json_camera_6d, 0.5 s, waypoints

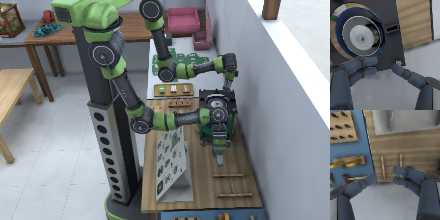R 243 237 1349, 3 76 65, -1 -65 76, 30, tips 0 -24 129, 12 23 131, -12 23 131. L 377 -121 1732, 2 78 62, 43 -57 70, 28, tips 0 22 127, 12 -23 129, -12 -23 129. Base. Camera 1327, -4 -76 -65
{"right": {"position": [0.243, 0.237, 1.349], "rotation": [-0.999, 0.031, 0.016, -0.008, -0.650, 0.760], "gripper": 0.030, "thumb": [0.000, -0.024, 0.129], "index": [0.012, 0.023, 0.131], "middle": [-0.012, 0.023, 0.131]}, "left": {"position": [0.377, -0.121, 1.732], "rotation": [-0.904, -0.253, 0.344, 0.427, -0.567, 0.704], "gripper": 0.028, "thumb": [0.000, 0.022, 0.127], "index": [0.012, -0.023, 0.129], "middle": [-0.012, -0.023, 0.129]}, "base": [0.000, 0.000, 0.000]}

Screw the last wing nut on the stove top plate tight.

{"right": {"position": [0.242, 0.237, 1.349], "rotation": [-0.999, 0.031, 0.016, -0.008, -0.650, 0.760], "gripper": 0.030, "thumb": [0.000, -0.024, 0.129], "index": [0.012, 0.024, 0.130], "middle": [-0.012, 0.024, 0.131]}, "left": {"position": [0.405, -0.127, 1.766], "rotation": [-0.996, 0.082, -0.038, -0.083, -0.647, 0.758], "gripper": 0.032, "thumb": [0.000, 0.026, 0.129], "index": [0.012, -0.024, 0.130], "middle": [-0.012, -0.024, 0.130]}, "base": [0.000, 0.000, 0.000]}
